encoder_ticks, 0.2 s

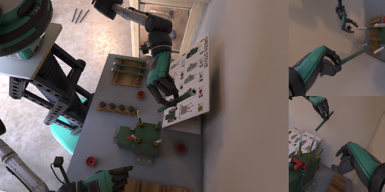R joints -12 20 29 91 109 -55 -74, 444 -367 230, 59 49 -64, 68 14 72, 20, tips 15 23 124, 15 71 125, 7 43 74, -10 40 66, -21 39 60. L joints 53 3 -45 77 71 -52 -99, 561 -180 411, 71 -48 -52, 53 85 -6, 9, tips 16 -34 124, 24 -59 125, 6 -58 126, -10 -42 56, -22 -41 51. Torso joints 375. Base. Camera 511 -445 883, -7 49 -87, 99 17 2
1908,2274,2376,3087,3290,1420,1206,20,15,23,124,15,71,125,7,43,74,-10,40,66,-21,39,60,2654,2082,1532,2925,2859,1458,918,9,16,-34,124,24,-59,125,6,-58,126,-10,-42,56,-22,-41,51,375,0,0,2048

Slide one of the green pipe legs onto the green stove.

1908,2274,2376,3088,3290,1420,1207,20,15,23,124,15,71,125,6,44,74,-10,40,66,-21,39,60,2695,2009,1457,2813,2913,1581,785,0,16,-47,120,23,-53,124,5,-51,123,-10,-41,56,-21,-41,51,375,0,0,2048
